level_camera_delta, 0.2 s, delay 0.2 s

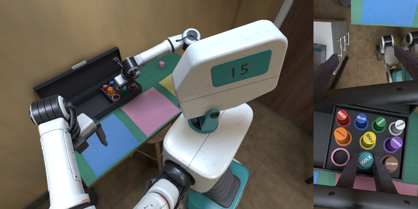R -201 789 733, -28 91 31, 74 0 67, 32. L -231 579 233, 0 100 0, 60 0 80, 128. Base. Camera 1646, -1 79 61, 100 2 0

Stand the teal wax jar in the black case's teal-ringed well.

R500513500500500500494 B500500500
